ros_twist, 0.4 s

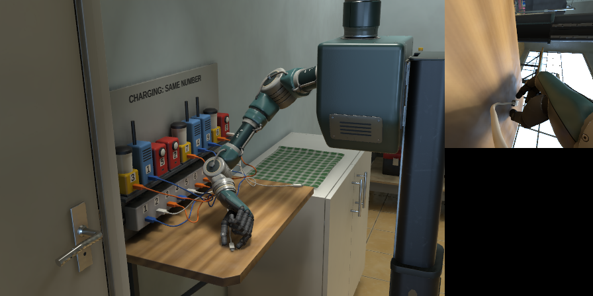R 357 17 12, -1 75 -66, -100 -1 0, 14, tips 15 27 124, 16 67 125, 7 43 74, -10 40 66, -22 39 60. Base. Camera -146 1043 625, 43 -85 -29, -90 -44 -3

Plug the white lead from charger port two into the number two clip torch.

twist: {linear: {x: 0.000, y: 0.000, z: 0.000}, angular: {x: 0.00, y: 0.00, z: 0.00}}
gripper: {position: 0.007}
thumb: {thumb_x: -0.001, thumb_y: 0.012, thumb_z: 0.000}
index: {index_x: 0.000, index_y: -0.011, index_z: 0.000}
middle: {middle_x: 0.000, middle_y: 0.000, middle_z: 0.000}
ring: {ring_x: 0.000, ring_y: 0.000, ring_z: 0.000}
little: {little_x: 0.000, little_y: 0.000, little_z: 0.000}
cmd_vel: {linear: {x: 0.000, y: 0.000}, angular: {z: 0.000}}
